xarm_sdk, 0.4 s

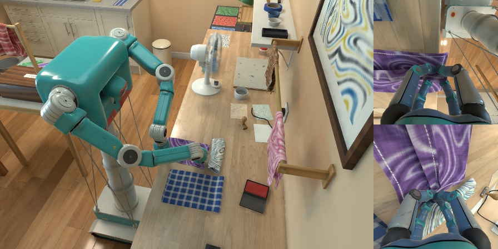R 545 -24 934, 10 56 -82, 82 42 39, 3, tips 0 -8 121, 1 0 117, 0 8 121, -10 0 122. L 341 -40 936, -1 24 -97, -69 -70 -17, 1, tips 0 9 121, 6 0 121, 0 -6 120, -8 0 121. Base. Camera 669 -909 2011, -16 71 -69, 98 22 -1
right.set_servo_cartesian([545.2, -23.9, 934.2, 154.4, -24.4, 128.7])
right.set_gripper_position(18)
right.move_thumb(0.0, -7.8, 121.3)
right.move_index(0.9, 0.0, 117.3)
right.move_middle(0.0, 8.3, 121.2)
right.move_ring(-10.4, 0.0, 122.4)
left.set_servo_cartesian([341.5, -40.4, 936.3, -170.1, 9.8, -43.1])
left.set_gripper_position(8)
left.move_thumb(0.0, 8.5, 121.0)
left.move_index(6.5, 0.0, 120.6)
left.move_middle(0.0, -6.0, 119.9)
left.move_ring(-7.6, 0.0, 120.8)
base.move(0.0, 0.0, 0.0)

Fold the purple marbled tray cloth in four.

right.set_servo_cartesian([544.9, -24.7, 933.1, 155.2, -23.1, 127.9])
right.set_gripper_position(90)
right.move_thumb(0.0, -15.9, 122.5)
right.move_index(15.0, 0.0, 122.4)
right.move_middle(0.0, 15.3, 122.4)
right.move_ring(-15.6, 0.0, 122.6)
left.set_servo_cartesian([341.5, -42.2, 933.4, -170.2, 9.8, -43.1])
left.set_gripper_position(89)
left.move_thumb(0.0, 15.7, 123.1)
left.move_index(15.6, 0.0, 122.6)
left.move_middle(0.0, -15.2, 122.9)
left.move_ring(-15.8, 0.0, 122.9)
